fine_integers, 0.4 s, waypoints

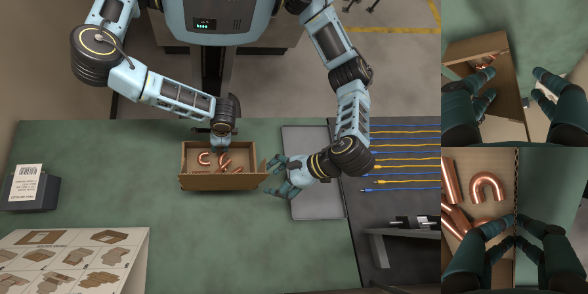R 412 3 61, 0 0 -100, -100 0 0, 0, tips 19 -5 130, 19 7 131, -19 6 130, -19 -6 130. L 571 144 184, 7 -51 -85, 97 -17 19, 50, tips 19 32 131, 19 -34 131, -19 -36 132, -19 34 131. Base. Camera 667 -48 795, -31 7 -95, 4 100 6
41227,278,6082,22198,-22207,0,0,1888,-545,12981,1857,693,13050,-1857,626,13033,-1857,-615,13037,57080,14441,18386,20653,16542,-3748,4989,1853,3246,13103,1857,-3363,13110,-1857,-3620,13151,-1857,3364,13101,0,0,0

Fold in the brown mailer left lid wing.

41224,298,6100,22243,-22140,24,25,1872,1709,11563,1857,-2668,10584,-1857,-2736,10509,-1857,2641,10588,56545,12114,18004,20015,16306,-6886,3555,1853,2448,13106,1857,-2599,13114,-1857,-2918,13152,-1857,2601,13105,0,-4,0
